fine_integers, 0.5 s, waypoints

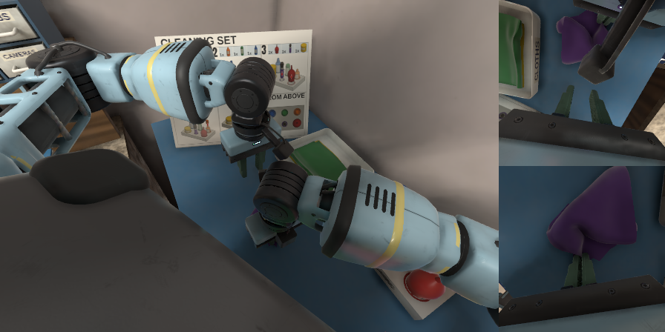R 362 103 -6, 3 -1 -100, 89 -46 4, 4. L 439 221 81, 1 -1 -100, -89 46 -1, 30. Base. Head 36 52. Camera 188 44 483, 50 36 -79, 59 -81 0
36212,10293,-600,26595,16201,356,383,43891,22117,8143,-16370,26802,-142,3018,0,0,0,6287,9078

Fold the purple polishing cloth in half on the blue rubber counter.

36154,10236,-289,26573,16217,301,0,43904,22119,8136,-16371,26803,-141,3018,3,1,0,6272,9079
